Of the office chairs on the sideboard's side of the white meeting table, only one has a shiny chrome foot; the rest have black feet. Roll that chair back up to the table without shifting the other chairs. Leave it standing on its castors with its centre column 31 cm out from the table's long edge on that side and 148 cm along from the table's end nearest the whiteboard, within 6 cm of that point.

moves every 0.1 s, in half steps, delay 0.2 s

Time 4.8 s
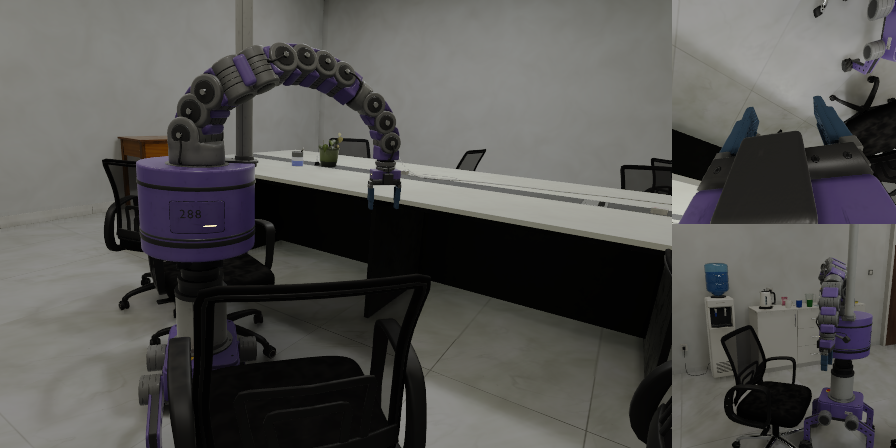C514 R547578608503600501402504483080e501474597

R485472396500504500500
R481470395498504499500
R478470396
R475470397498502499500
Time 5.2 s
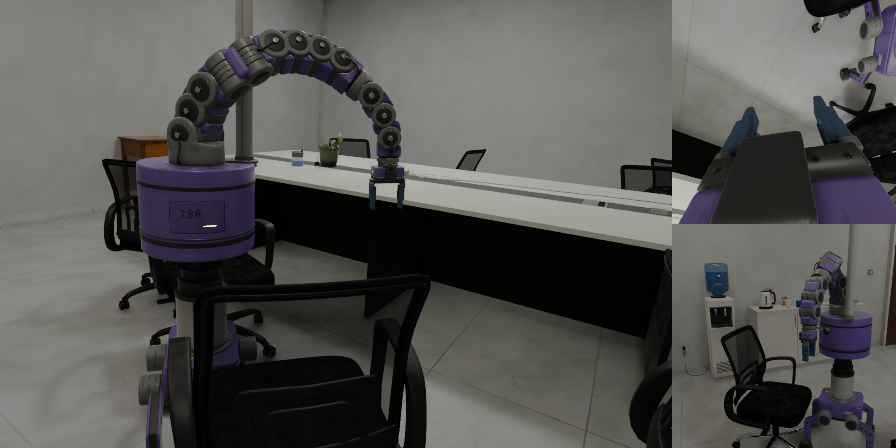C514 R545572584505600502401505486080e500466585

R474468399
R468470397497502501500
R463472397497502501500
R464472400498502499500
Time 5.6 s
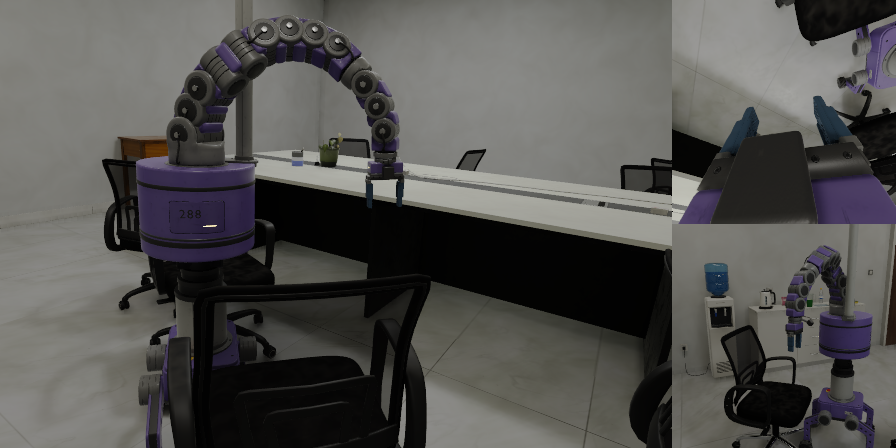C514 R540566561506600502401506488080e497458572

R462472399498502499500
R461474398
R460476399498500499500
R460478399
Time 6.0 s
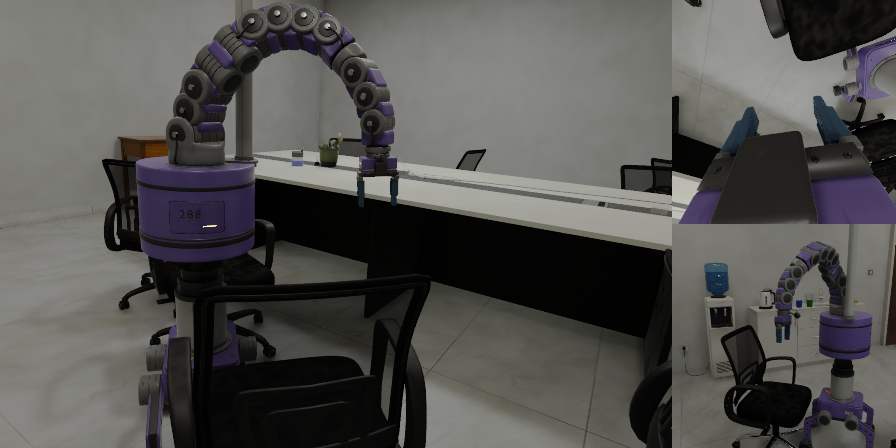C514 R532561539507600502401507489080e492451555

R458480398498500499500
R456484397
R453488398499500497500
R454492401
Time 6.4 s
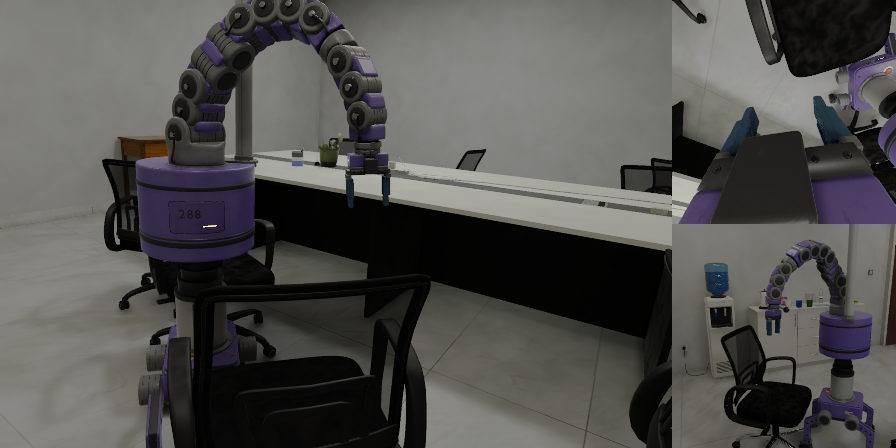C514 R523557516508600502401509489080e486448538

R452494400
R451496401498500499500
R451496401499498497500
R450498403
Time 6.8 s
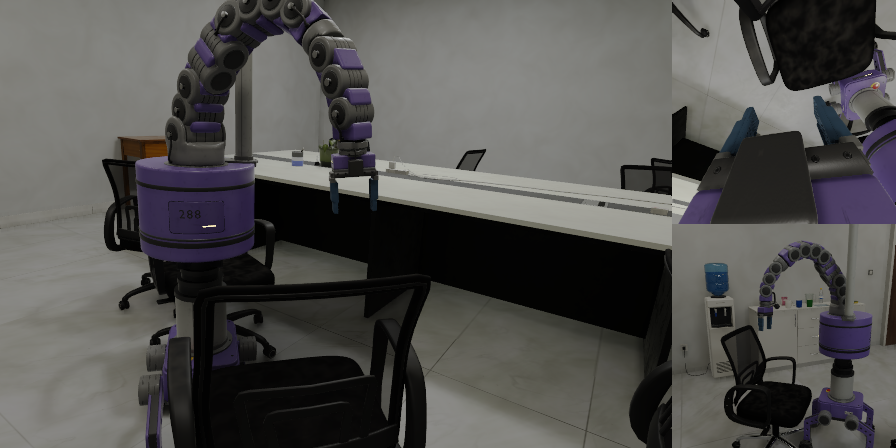C514 R513556494510599502401510488080e478447519

R447498401498498499500
R445498405498498499500
R441496407498498499500
R441496407499498497500
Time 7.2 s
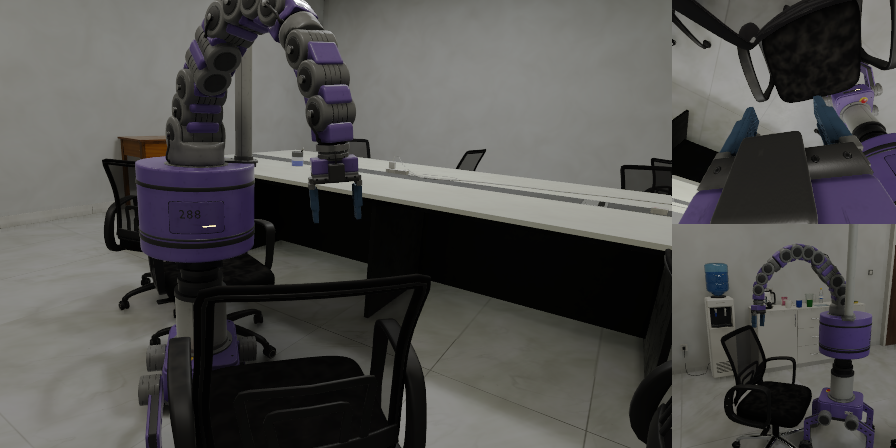C514 R502557472511599503402511487080e468449502

R437496409499498497500
R433500414498496499500
R432498415498496499500
R429496416499496497500
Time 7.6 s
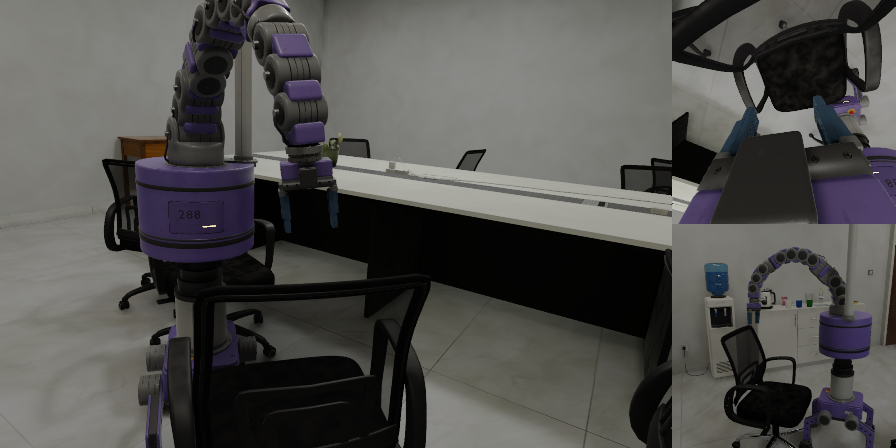C514 R489557452512599503402513484080e456452486

R422498419
R419498424498496499500
R416498429498496499500
R414496430498496499500
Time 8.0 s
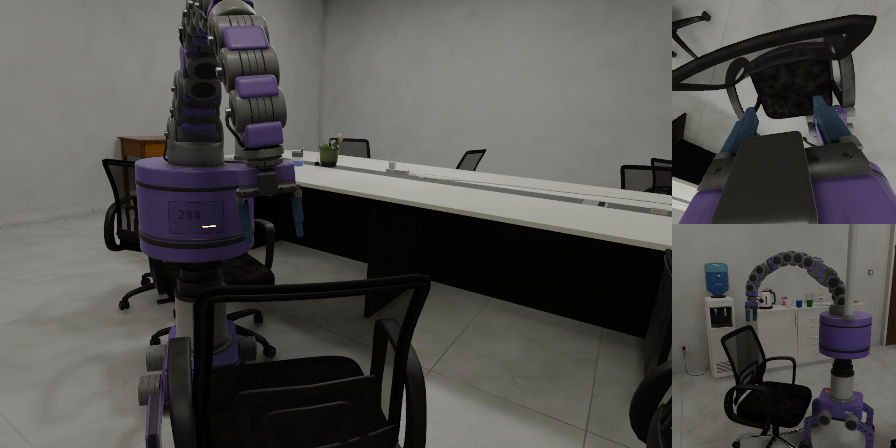C514 R473557434514599504403514481080e443456474

R410496435498496499500
R405500444501496498500
R404498446499496497500
R401498451498496499500
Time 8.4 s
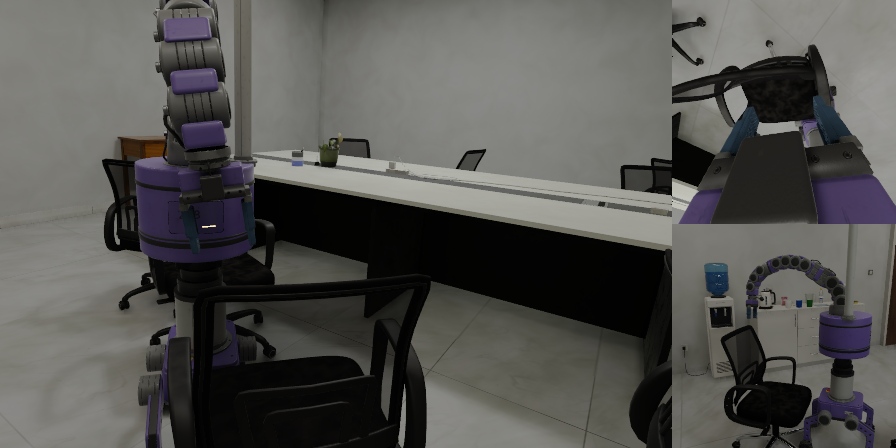C514 R454557419515599504404515478080e429461464

R397496458498496499500
R394496463500496500500
R394500472501496498500
R394498475498496499500
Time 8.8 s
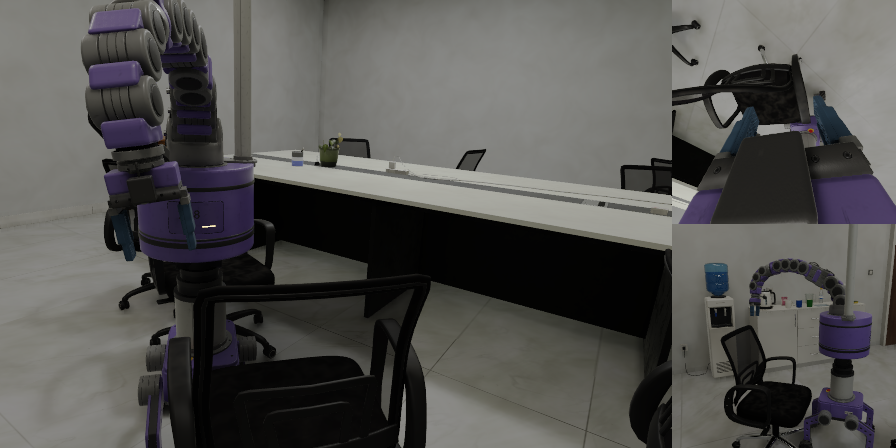C514 R431557410516599505405516475080e414465458

R401498483500496500500
R415498491500496500500
R434498493
R456498500500498500500
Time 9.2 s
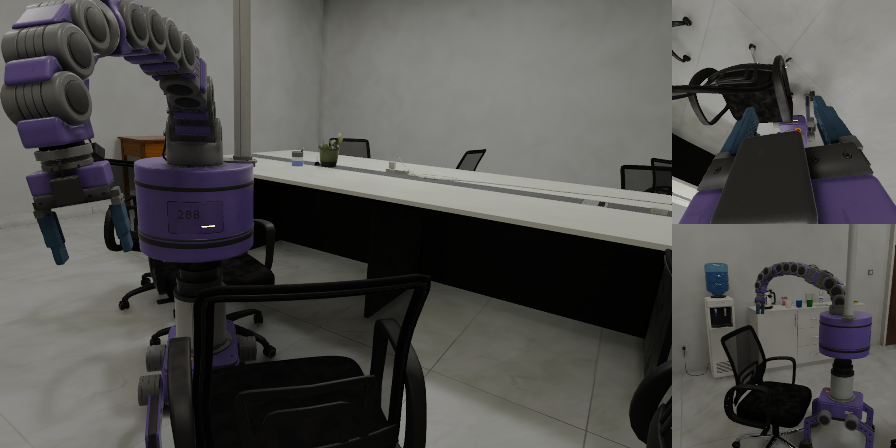C514 R410557405517598505406518472080e400469455

R477498503
hold
R501496503
hold
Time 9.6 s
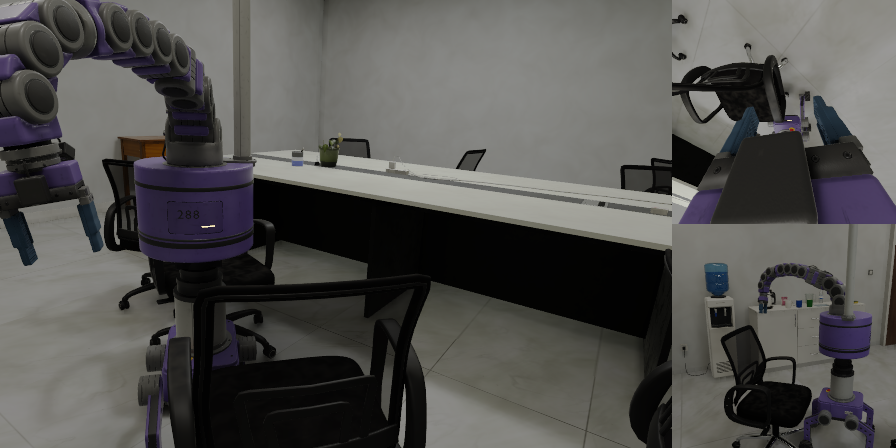C514 R404557404517598505406518471080e396469455

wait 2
R502494504
hold
R502494504
hold
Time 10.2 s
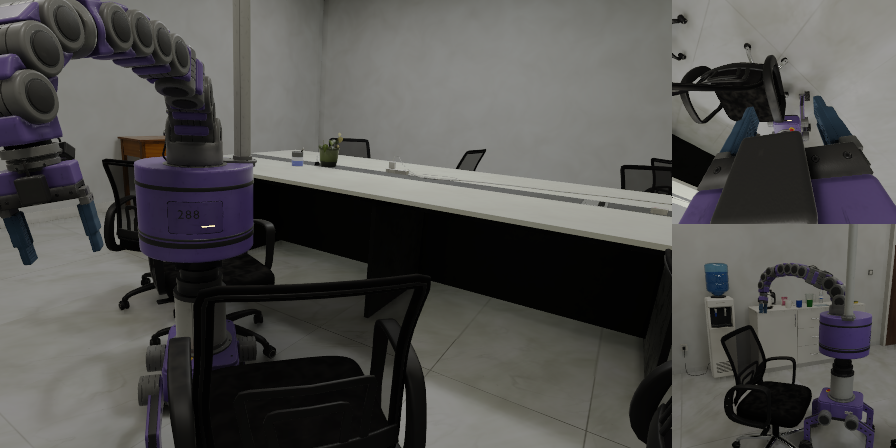C514 R404557405517598505406518471080e396469455

hold
hold
B500499502
B500497510
B501493522
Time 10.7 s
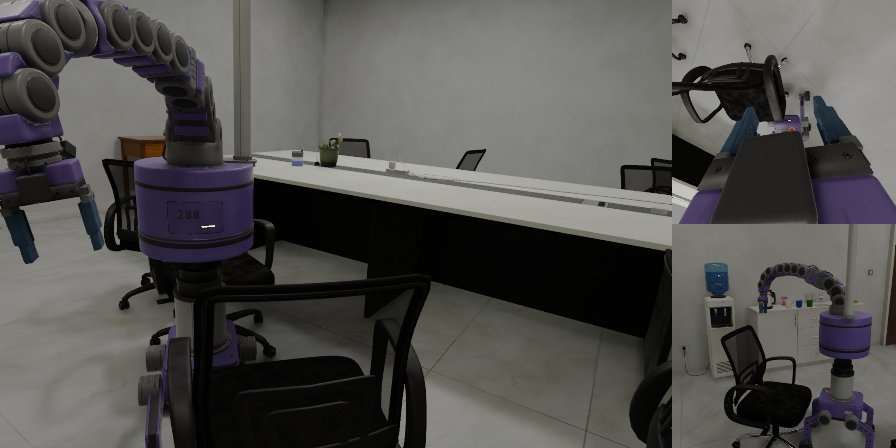C514 R404556405517598506406518471080e397469455

B501489535
B501485547
B502482557
B502479566
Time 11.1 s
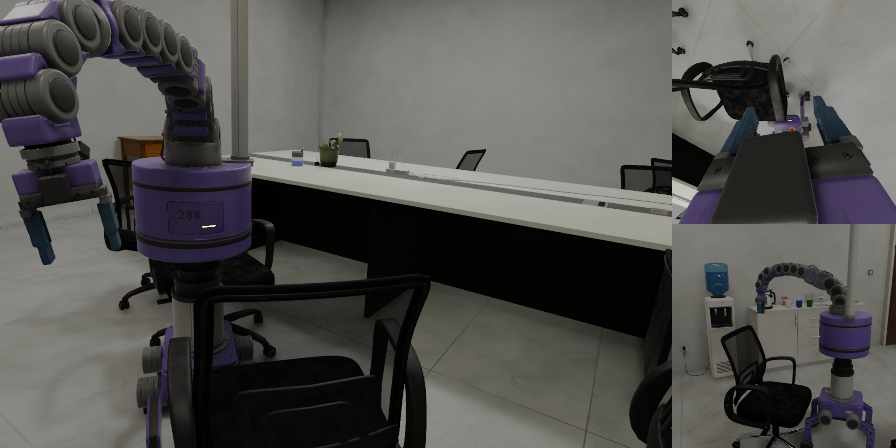C514 R413556404516598507408517465080e402469454

B503478571
B503477574
B503477575
B503477574
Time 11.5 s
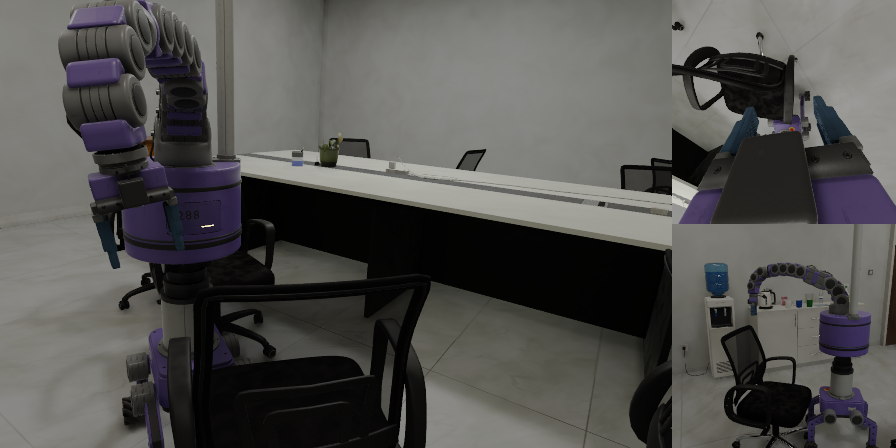C514 R441556407514598510418517446080e422469454

B503479569
B502481563
B501484554
B501487543
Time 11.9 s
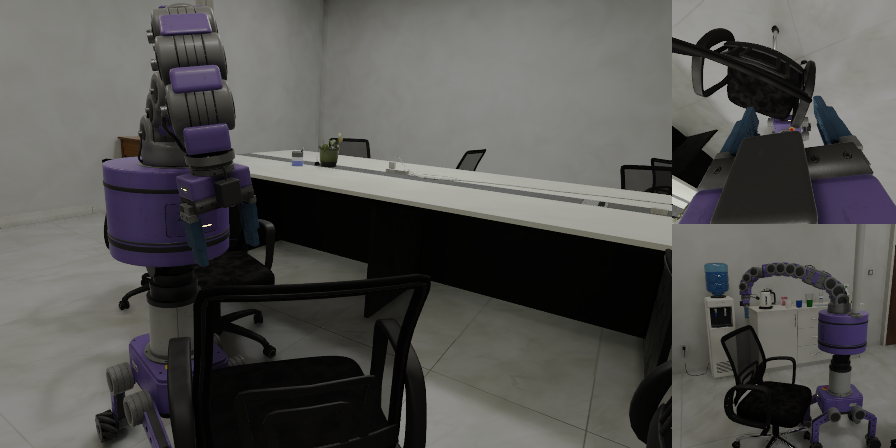C514 R468556416512598513431518429080e439469458

B501490531
B501494518
B500497508
B497495510
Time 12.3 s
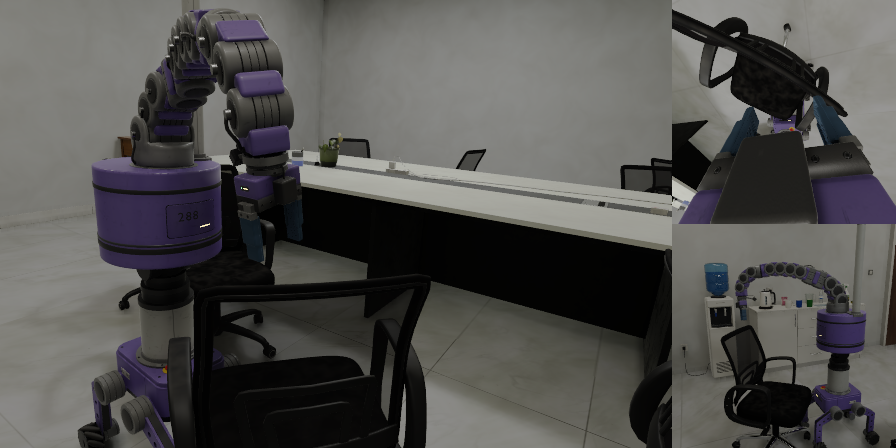C514 R482556424510598514440518422080e447469461

B493489521
B490482534
B488475546
B486470556
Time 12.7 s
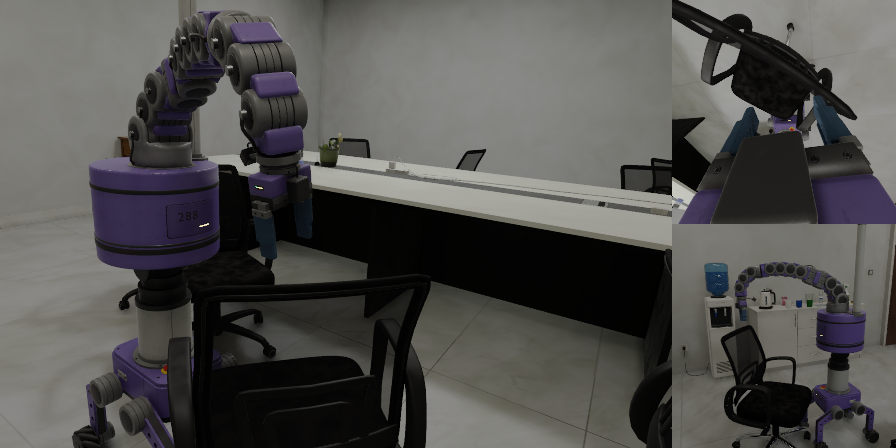C514 R486556429509599514444517419080e448469464

B484466564
B482463571
B481462574
B481461575
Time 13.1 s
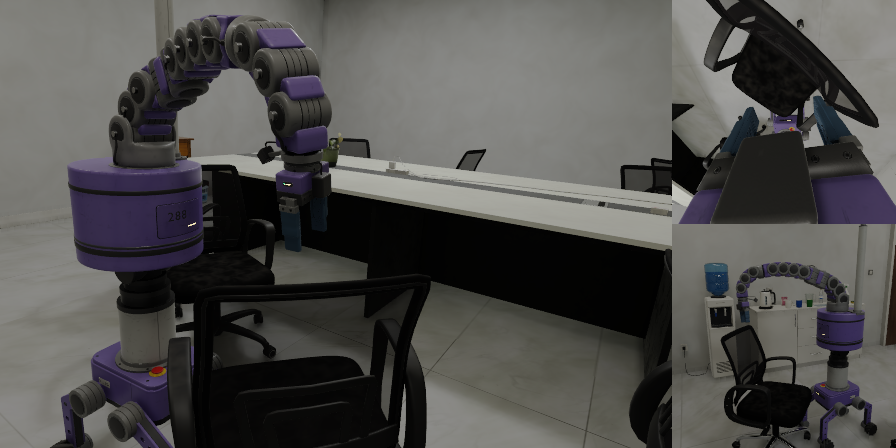C514 R494556443507598516459518410080e451469471

B481461574
B483463570
B484467563
B486471555
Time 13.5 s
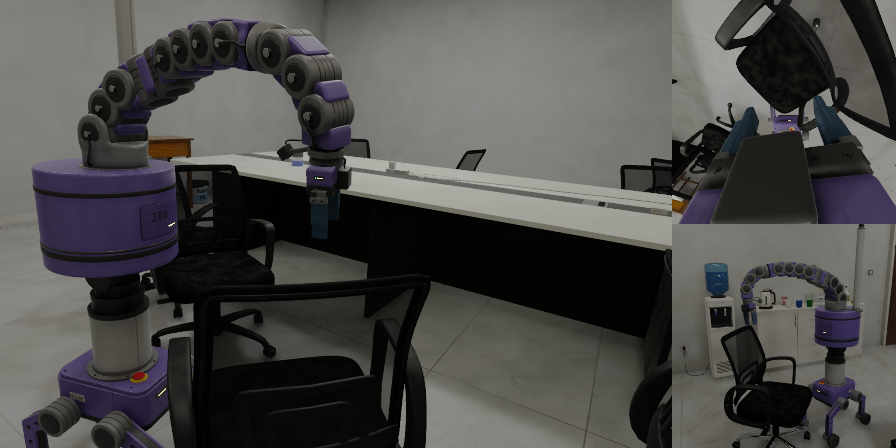C514 R501556463503598517481517403080e453469481

B488476546
B491483535
B494489522
B497495509
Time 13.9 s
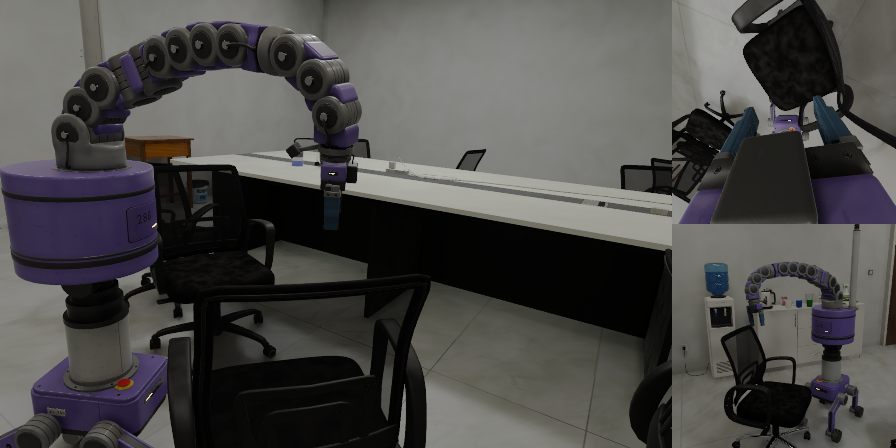C514 R503556476501598518495518402080e453469486

B499495503
B498487504
B496477508
B494466512
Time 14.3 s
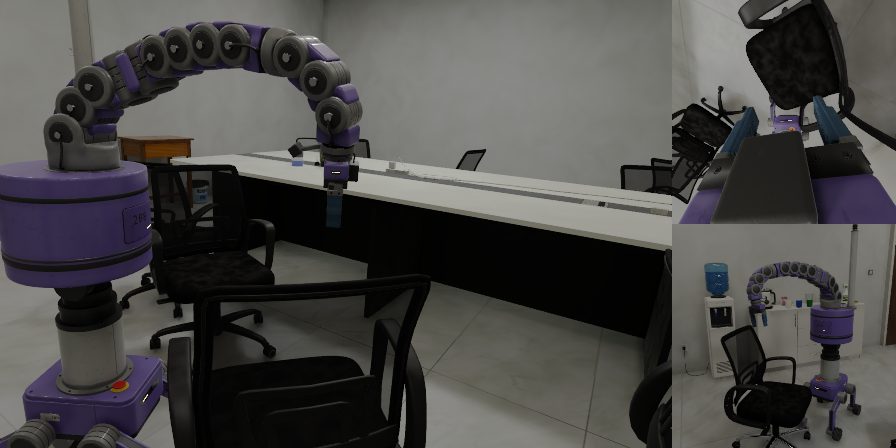C514 R504556481500599517499517401080e453469487

B493458516
B491451519
B490446521
B490441523
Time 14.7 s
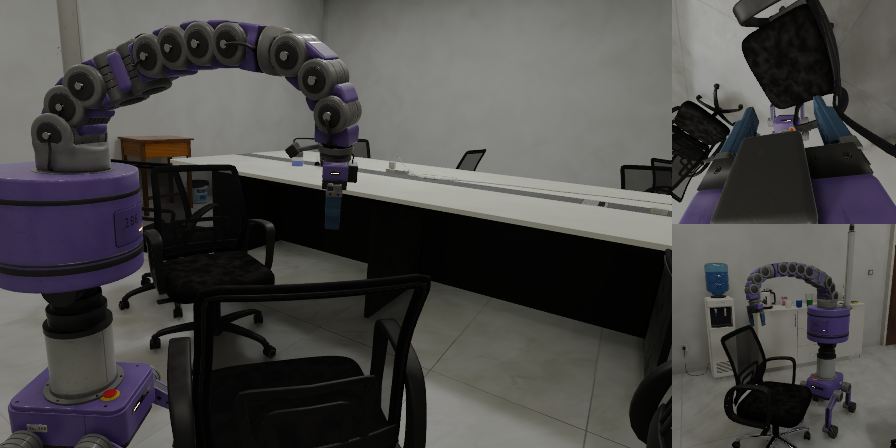C514 R502556472499598517503517402080e451470474

B489437525
B489434526
B489433526
B489434526
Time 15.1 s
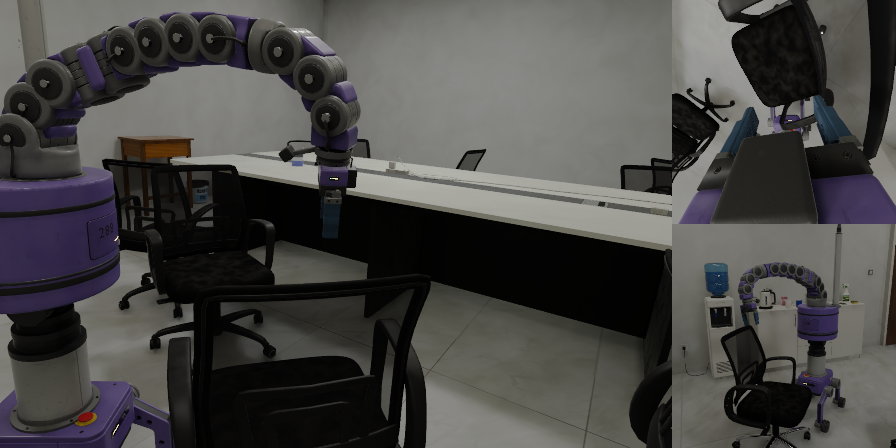C514 R500556457498598517510517402080e449469456

B489435526
B489438524
R497498501 B490443522
B491448520
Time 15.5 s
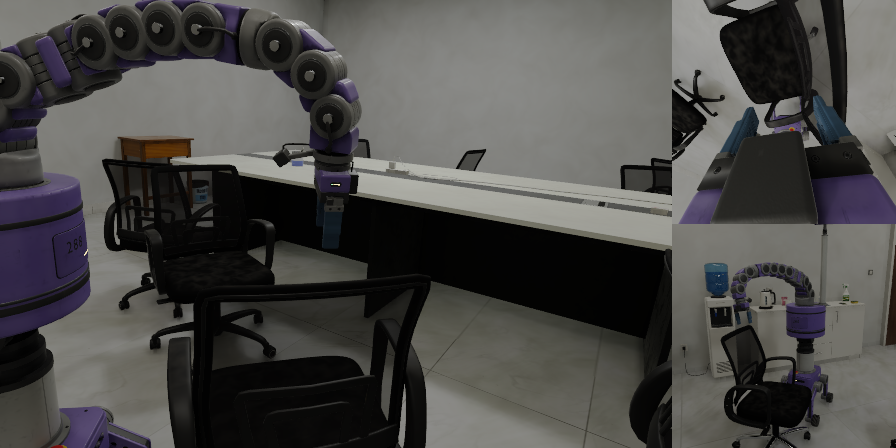C514 R500556441497598517518518403080e449469437

B492456517
B493464514
B495472511
B497481507
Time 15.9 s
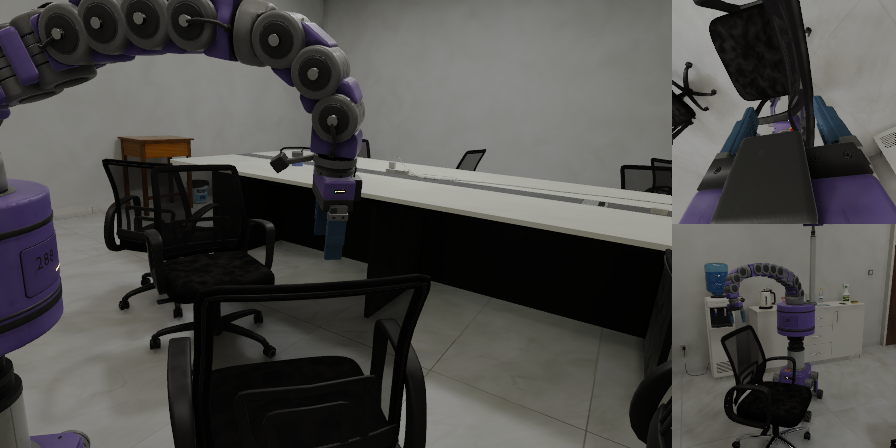C514 R500557430495598517523518404080e449469426

B498491503
hold
hold
hold
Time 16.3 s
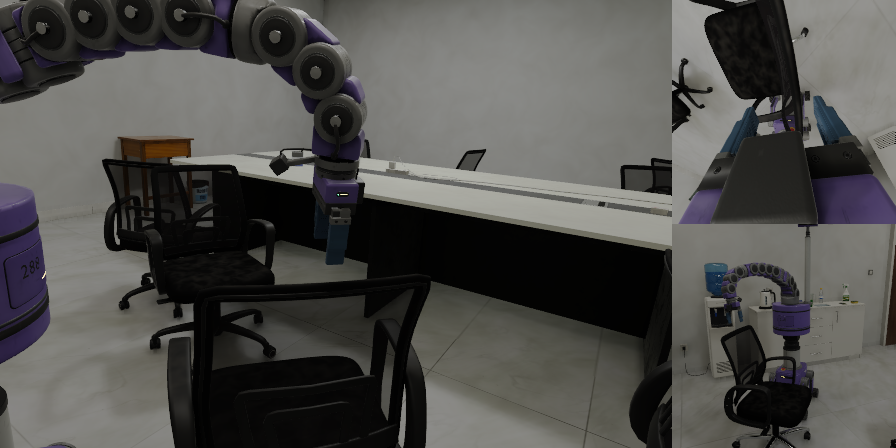C514 R501556425495598517525518405080e450468421

hold
hold
hold
hold
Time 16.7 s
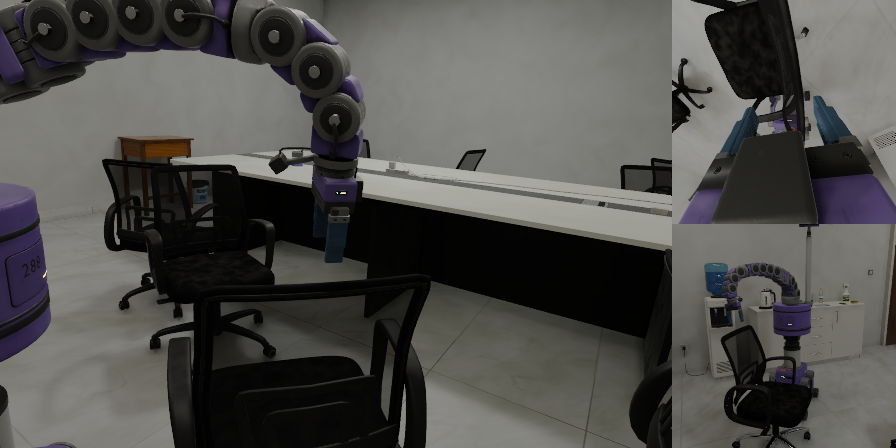C514 R500556426495598517525517405080e450469420

hold
hold
R499512497504500500486
R499528493506500501500
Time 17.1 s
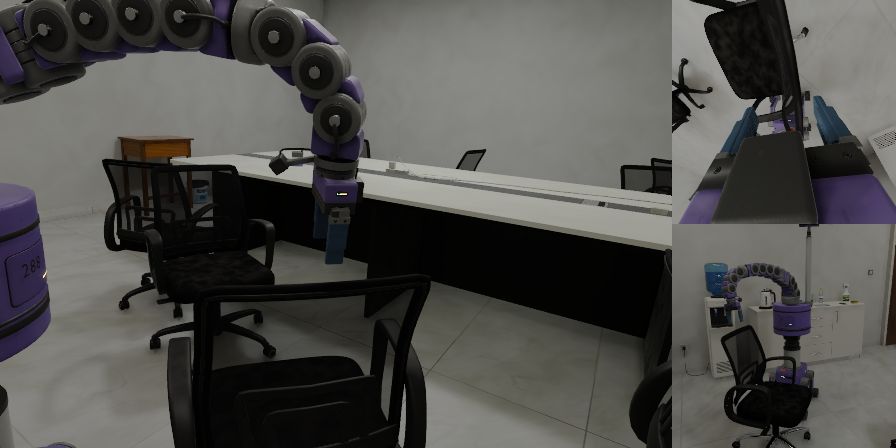C514 R501556425495598517525518405080e450469420

R501542489510500503500
R503548495512498502500
R501554498512498502500
R497556505512500502500
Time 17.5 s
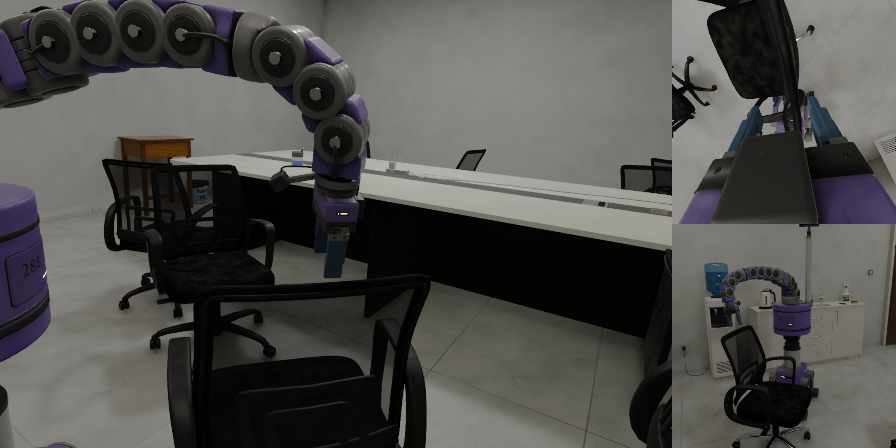C514 R501565424493597524525525407066e453478416

R497550510511500501500
R496546511509500500500
R497532510
R496518507503500499500
